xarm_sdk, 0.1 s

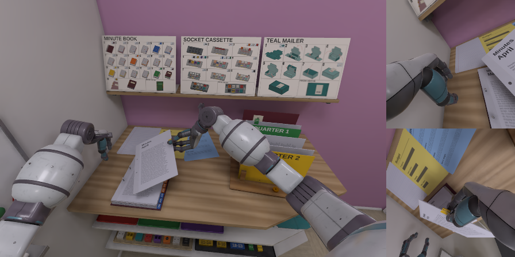R 764 -235 200, 38 88 -29, -1 -31 -95, 0, tips 21 48 153, 33 65 154, 9 66 154. L 896 64 157, 6 -2 -100, -98 20 -6, 52, tips 21 -22 153, 30 -94 154, 6 -94 154. Base. Head -26 34. Camera 126 -39 735, 75 -36 -56, -44 -90 0
right.set_servo_cartesian([764.0, -235.1, 200.4, -106.7, -6.3, -21.6])
right.set_gripper_position(0)
right.move_thumb(21.4, 47.9, 152.6)
right.move_index(32.9, 65.1, 154.1)
right.move_middle(9.0, 65.8, 153.7)
left.set_servo_cartesian([896.3, 64.3, 157.3, -176.6, -0.3, -101.3])
left.set_gripper_position(369)
left.move_thumb(21.4, -22.1, 153.2)
left.move_index(29.7, -94.0, 154.3)
left.move_middle(5.5, -94.5, 154.1)
base.move(0.0, 0.0, 0.0)
head.move(-25.9, 34.0)

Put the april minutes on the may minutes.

right.set_servo_cartesian([752.5, -216.6, 165.1, -98.1, 0.0, -28.6])
right.move_thumb(26.6, 74.3, 141.4)
right.move_index(30.9, 52.7, 148.7)
right.move_middle(7.5, 52.9, 146.6)
left.set_servo_cartesian([896.2, 64.3, 156.8, -176.7, -0.3, -101.4])
left.set_gripper_position(372)
left.move_thumb(21.2, -22.1, 153.1)
left.move_index(29.6, -94.0, 154.3)
left.move_middle(5.8, -94.1, 154.5)
base.move(-0.1, 0.0, 0.0)
